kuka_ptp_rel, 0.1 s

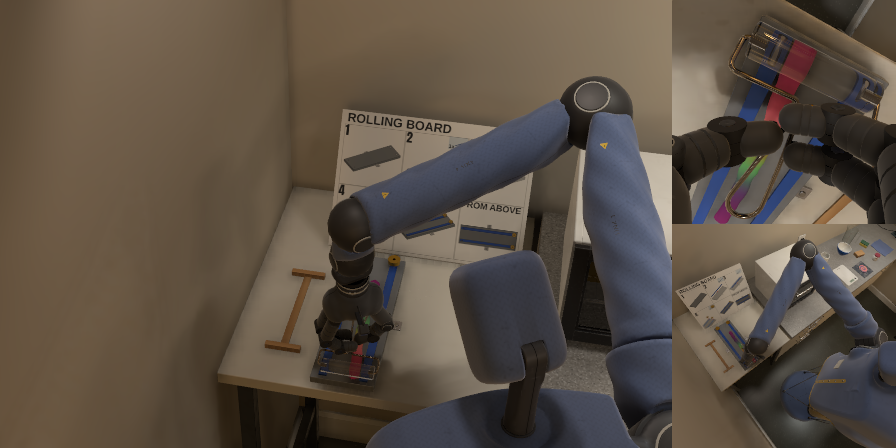R joints 116 5 -110 114 -69 9 103, 628 128 70, 17 -5 -98, -6 100 -6, 0, tips 0 -12 159, 15 6 159, -15 11 161. Torso joints 636. Base. Camera -790 327 1527, 77 -9 -63, -12 -99 0

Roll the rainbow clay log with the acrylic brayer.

PTP_REL {A1 -0.10, A2 -0.26, A3 -0.06, A4 -0.36, A5 0.05, A6 0.01, A7 -0.08}
GRIP(0.3)
